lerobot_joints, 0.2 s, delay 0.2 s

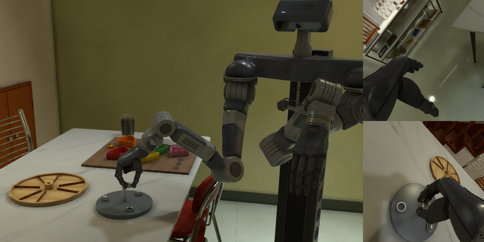R joints -9 37 35 97 -40 -91 20, 496 -413 101, -1 -1 -100, 48 -88 0, 11, tips 15 34 124, 24 60 125, 6 61 125, -10 42 56, -22 41 51. L joints -49 65 48 110 -48 -106 -30, 494 144 243, 0 0 -100, -100 -1 0, 96, tips 15 12 123, 21 -106 124, 4 -106 125, -12 -107 122, -28 -104 102. Torso joints 583. Base. Camera 1435 371 627, -82 -51 -25, -53 85 1
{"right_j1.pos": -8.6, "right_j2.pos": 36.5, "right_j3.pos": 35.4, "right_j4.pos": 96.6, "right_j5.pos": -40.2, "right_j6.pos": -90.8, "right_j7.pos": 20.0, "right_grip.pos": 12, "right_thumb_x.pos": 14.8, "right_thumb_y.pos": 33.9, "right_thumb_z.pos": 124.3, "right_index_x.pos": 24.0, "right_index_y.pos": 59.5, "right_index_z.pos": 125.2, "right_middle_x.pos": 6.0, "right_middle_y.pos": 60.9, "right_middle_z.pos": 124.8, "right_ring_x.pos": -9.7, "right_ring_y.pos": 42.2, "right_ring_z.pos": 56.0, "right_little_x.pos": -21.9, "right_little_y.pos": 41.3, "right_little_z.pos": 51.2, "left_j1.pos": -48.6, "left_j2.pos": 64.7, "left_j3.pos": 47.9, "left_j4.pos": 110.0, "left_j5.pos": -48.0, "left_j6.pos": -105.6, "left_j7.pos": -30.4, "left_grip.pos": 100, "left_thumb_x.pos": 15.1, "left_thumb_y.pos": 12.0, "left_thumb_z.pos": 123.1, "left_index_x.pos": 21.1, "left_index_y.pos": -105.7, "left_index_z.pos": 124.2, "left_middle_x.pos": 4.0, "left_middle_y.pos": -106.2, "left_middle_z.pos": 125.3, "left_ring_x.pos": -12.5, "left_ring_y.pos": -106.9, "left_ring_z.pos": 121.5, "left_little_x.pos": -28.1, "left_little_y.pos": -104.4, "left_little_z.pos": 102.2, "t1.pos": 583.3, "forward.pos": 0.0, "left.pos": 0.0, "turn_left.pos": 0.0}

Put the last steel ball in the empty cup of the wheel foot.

{"right_j1.pos": -10.7, "right_j2.pos": 33.2, "right_j3.pos": 35.2, "right_j4.pos": 91.9, "right_j5.pos": -38.0, "right_j6.pos": -84.7, "right_j7.pos": 24.4, "right_grip.pos": 0, "right_thumb_x.pos": 15.9, "right_thumb_y.pos": 44.2, "right_thumb_z.pos": 121.4, "right_index_x.pos": 22.8, "right_index_y.pos": 54.1, "right_index_z.pos": 123.6, "right_middle_x.pos": 5.8, "right_middle_y.pos": 56.0, "right_middle_z.pos": 122.9, "right_ring_x.pos": -9.8, "right_ring_y.pos": 42.4, "right_ring_z.pos": 55.6, "right_little_x.pos": -21.2, "right_little_y.pos": 40.5, "right_little_z.pos": 52.0, "left_j1.pos": -48.6, "left_j2.pos": 64.7, "left_j3.pos": 47.9, "left_j4.pos": 110.0, "left_j5.pos": -48.0, "left_j6.pos": -105.7, "left_j7.pos": -30.4, "left_grip.pos": 100, "left_thumb_x.pos": 15.1, "left_thumb_y.pos": 12.0, "left_thumb_z.pos": 123.1, "left_index_x.pos": 21.1, "left_index_y.pos": -105.7, "left_index_z.pos": 124.2, "left_middle_x.pos": 4.0, "left_middle_y.pos": -106.2, "left_middle_z.pos": 125.3, "left_ring_x.pos": -12.5, "left_ring_y.pos": -106.9, "left_ring_z.pos": 121.5, "left_little_x.pos": -28.1, "left_little_y.pos": -104.4, "left_little_z.pos": 102.2, "t1.pos": 583.4, "forward.pos": 0.0, "left.pos": 0.0, "turn_left.pos": 0.0}
